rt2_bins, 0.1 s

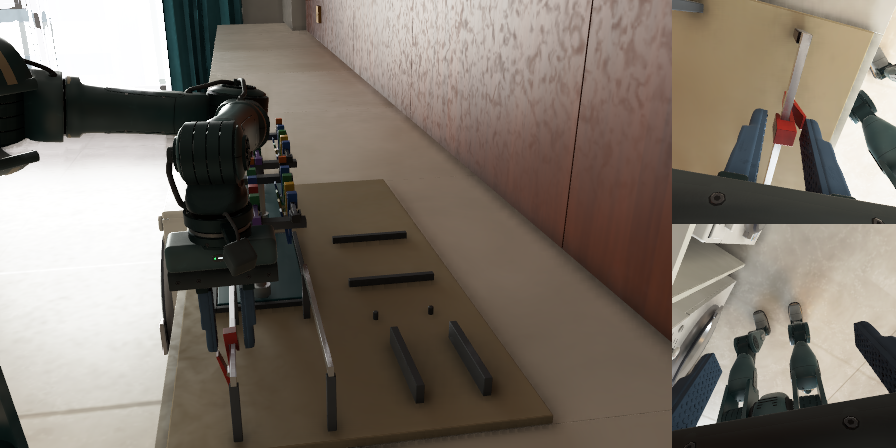R 395 -133 258, 0 0 -100, 0 -100 0, 110. L 420 249 100, 0 1 -100, -72 -70 -1, 29. Base. Camera 878 -189 481, -54 75 -37, 82 58 -2

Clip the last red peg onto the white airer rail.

0 128 128 128 128 128 128 0 128 128 128 128 128 128 189 128 128 128
